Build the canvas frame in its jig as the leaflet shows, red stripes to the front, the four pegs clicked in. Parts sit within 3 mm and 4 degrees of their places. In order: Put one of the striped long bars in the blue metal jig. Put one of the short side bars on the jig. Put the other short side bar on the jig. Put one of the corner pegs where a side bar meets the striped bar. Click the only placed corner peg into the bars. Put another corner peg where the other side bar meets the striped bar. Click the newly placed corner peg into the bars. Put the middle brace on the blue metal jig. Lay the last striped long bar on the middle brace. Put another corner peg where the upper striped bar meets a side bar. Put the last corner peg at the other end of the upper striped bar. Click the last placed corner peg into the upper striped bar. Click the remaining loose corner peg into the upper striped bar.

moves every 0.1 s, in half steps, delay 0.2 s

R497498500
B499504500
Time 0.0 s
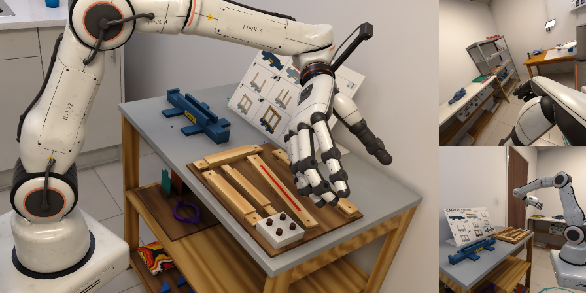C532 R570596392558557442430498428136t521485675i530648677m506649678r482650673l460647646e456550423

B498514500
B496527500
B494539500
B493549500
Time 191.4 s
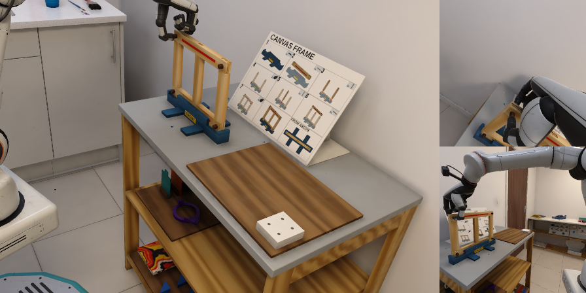C532 R476612586510599506582488556009t524545654i525590655m509561593r486558583l470557575e393551469

Rt503517492i503483493m500502498l500501499
Rr500502499
Ri503484493r500502499
Rt502516493
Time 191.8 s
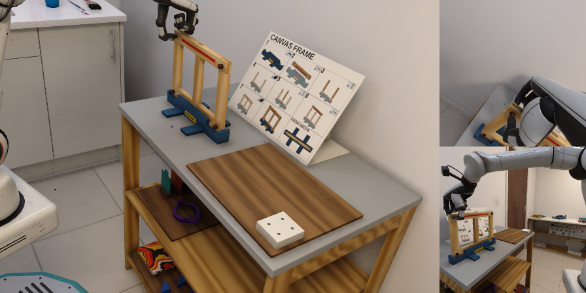C532 R476612586510599506582488556011t525545654i525590655m509564589r486560580l469559572e393551469

hold
Ri503485494
Rt502515493i502485494
hold
hold
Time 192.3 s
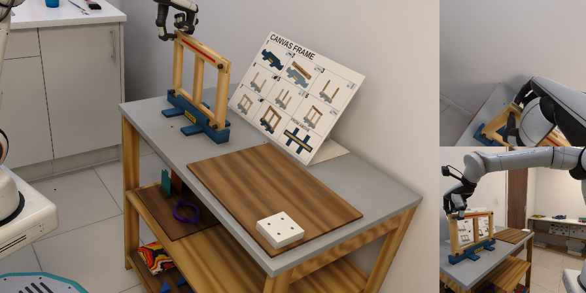C532 R476612586510599506582488556011t525545654i525590655m509564589r486561580l469559572e393551469

hold
Rt501508497i501492497
Rt500501500i500499500
Rt500499500i500501500
Rt500499500i500501500
Rt500498499i500502499
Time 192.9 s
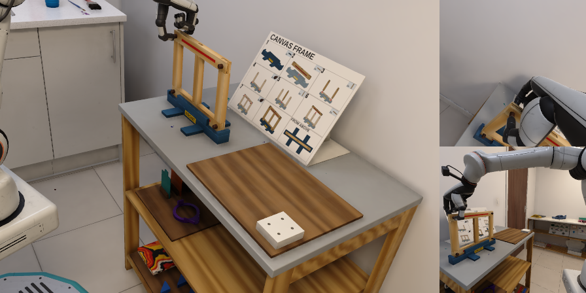C532 R476612586510599506582488556013t524543655i525591656m509564589r486561580l469559572e393551469

Rt500498499i500502499
Rt499493501i499505500m500498506r500497504l501498504
Rt500494501m500497510r500496505l500498504
Rm500497511r500498509l501497508
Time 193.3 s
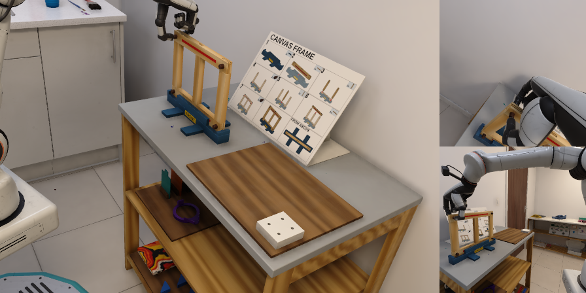C532 R476612586510599506582488556017t524541654i524594655m509564589r486561580l469559572e393551469

Rm500500509r500499505
Rm500501506r500500503l501500504
Rm500501504r500500503l500500502
Rr500500503l500500503
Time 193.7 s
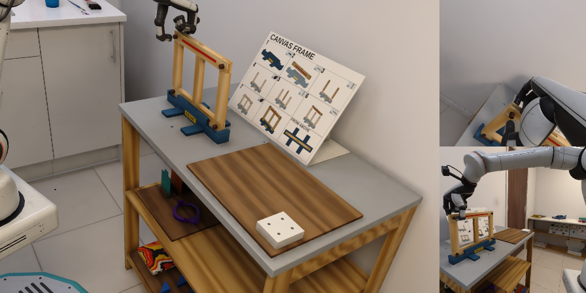C532 R476612586510599506582488556023t524535655i524598656m509561602r486558588l469556581e393551469

Rr500500503
Rr500500503l501500502
hold
hold
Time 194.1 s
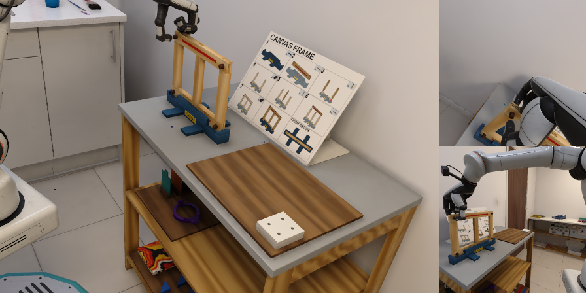C532 R476612586510599506582488556023t524535655i524598656m509562605r486557593l470556584e393551469

R499490496t499497500i499503501
R498480497
R498470497i500502500
R496466495
R494466487
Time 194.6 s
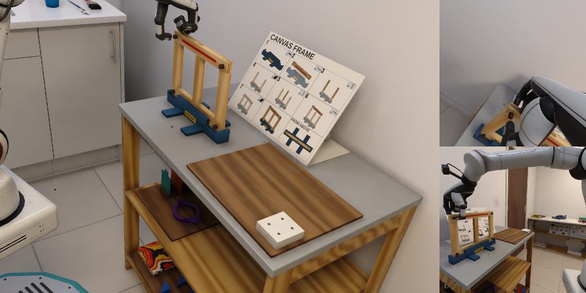C532 R476610586510599507582488556027t523533655i523600657m509562605r486558593l470556584e393551468

R493466478t500499501i500502501
R486466463t496494510i498507511
R475466449t497491517i498512521
R463470435t499490518i499508517
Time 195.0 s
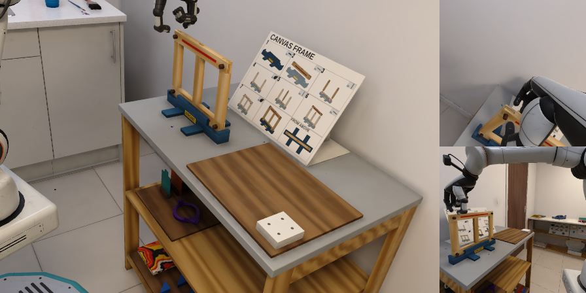C532 R475603583510599507582488556029t523532656i523601657m509562605r486558593l470556584e391549464

R457474427t503493511
R456480428t502497504i500502502
R460484437t502500501
R470488452t502498501
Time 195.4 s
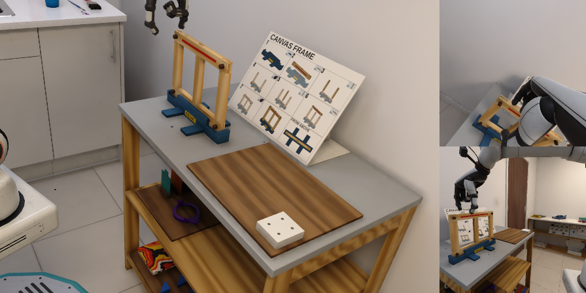C532 R467596569510599508582487556046t522520676i522612677m509562605r486558593l470556584e382546449

R481492469t499498500
R490496485t498498500
hold
hold
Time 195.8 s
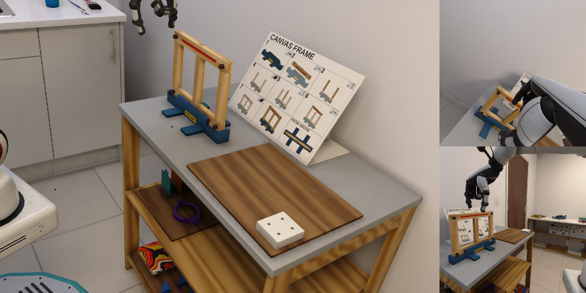C532 R461594560510599507582487556048t523519676i521614678m509562605r486558593l470556584e378545442

hold
hold
hold
hold
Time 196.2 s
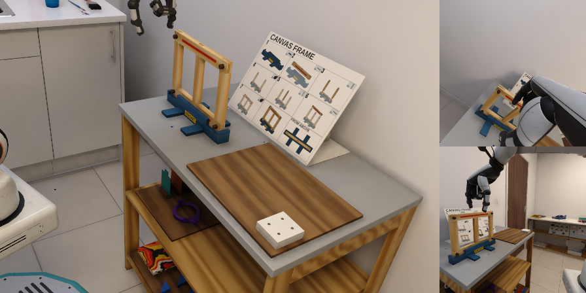C532 R461594560510599507582488556049t522518676i521614678m509562605r486558593l470556584e378545443

R500502497
hold
hold
hold
hold
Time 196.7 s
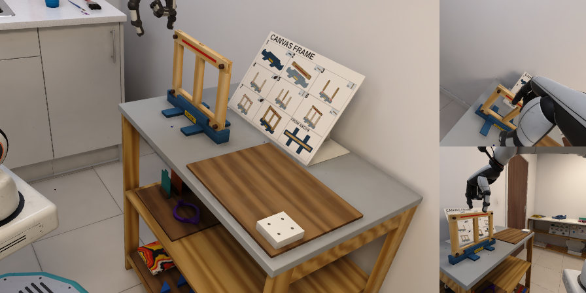C532 R461595559510599506582488556049t522518676i521614678m509562605r486558593l470556584e378545443

hold
hold
hold
hold
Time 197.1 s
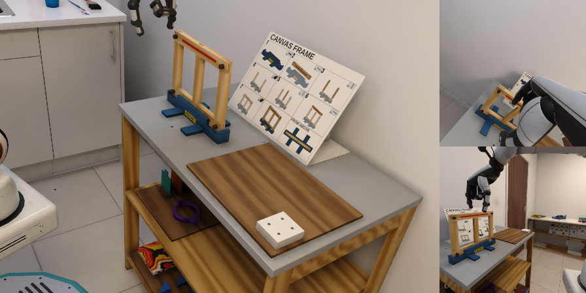C532 R461595559510599506582488556049t522518676i521614678m509562605r486558593l470556584e378545443

hold
hold
hold
hold
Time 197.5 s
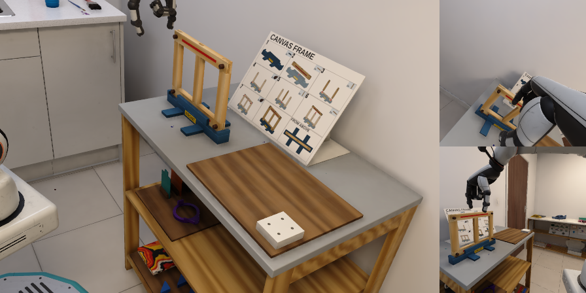C532 R461595559510599506582488556049t522518676i521614678m509562605r486558593l470556584e378545443

done
